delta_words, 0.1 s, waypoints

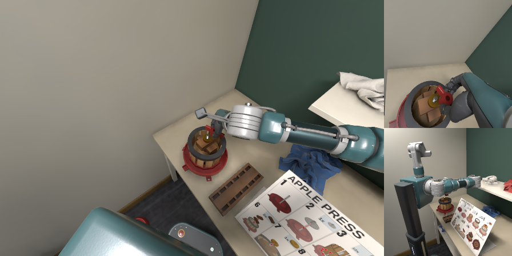R 85 457 329, -20 98 3, 16 0 99, 22, tips 16 29 123, 24 65 125, 6 67 125, -10 42 56, -22 42 51. Base. Camera 691, 0 80 60, 100 0 0

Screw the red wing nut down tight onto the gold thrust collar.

R left 21 down 2 away 5 ccw 2 close 14t502524491i498489497m500488495r500500500l500500500 B500500500
